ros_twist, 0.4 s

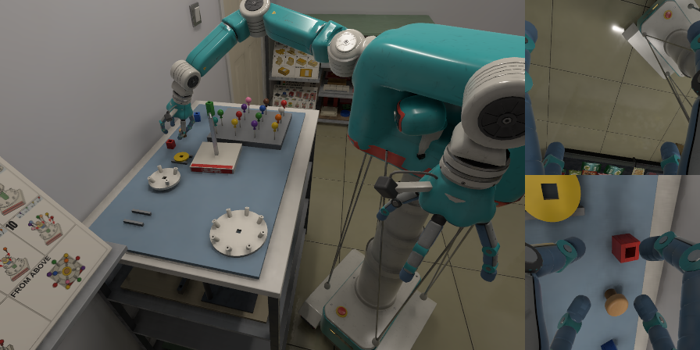R 387 -703 949, 21 -31 -93, -24 -94 26, 57, tips 0 -35 123, 35 0 123, 0 35 123, -35 0 123. L 429 129 1125, 0 0 -100, 0 -100 0, 126, tips 0 73 123, 73 0 123, 0 -73 123, -73 0 123. Base. Camera 771 155 1473, -52 -57 -64, -72 70 -4

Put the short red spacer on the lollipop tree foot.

right_twist: {linear: {x: 0.000, y: 0.000, z: -0.001}, angular: {x: -0.02, y: -0.01, z: -0.01}}
right_gripper: {position: 0.047}
right_thumb: {thumb_x: 0.000, thumb_y: 0.029, thumb_z: 0.000}
right_index: {index_x: 0.000, index_y: 0.000, index_z: 0.000}
right_middle: {middle_x: 0.000, middle_y: 0.000, middle_z: 0.000}
right_ring: {ring_x: 0.021, ring_y: 0.000, ring_z: 0.003}
left_twist: {linear: {x: 0.000, y: 0.000, z: 0.000}, angular: {x: 0.00, y: 0.00, z: 0.00}}
left_gripper: {position: 0.126}
left_thumb: {thumb_x: 0.000, thumb_y: 0.000, thumb_z: 0.000}
left_index: {index_x: 0.000, index_y: 0.000, index_z: 0.000}
left_middle: {middle_x: 0.000, middle_y: 0.000, middle_z: 0.000}
left_ring: {ring_x: 0.000, ring_y: 0.000, ring_z: 0.000}
cmd_vel: {linear: {x: 0.000, y: 0.000}, angular: {z: 0.000}}
